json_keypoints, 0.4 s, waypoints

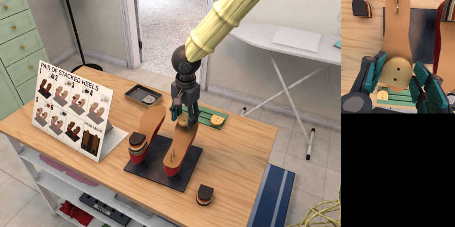R 682 -178 1075, 0 -1 -100, 90 -44 0, 55. Base. Camera 582 482 1693, 16 -73 -67, -98 -21 -1
{"arm": {"points": [682.0, -176.6, 1195.1, 648.2, -161.5, 1075.0, 715.4, -194.4, 1075.3]}, "base": [0.0, 0.0, 0.000]}

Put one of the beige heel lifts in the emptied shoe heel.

{"arm": {"points": [702.6, -51.6, 1180.0, 669.1, -45.3, 1060.0, 736.1, -58.8, 1060.1]}, "base": [0.2, 0.0, 0.000]}
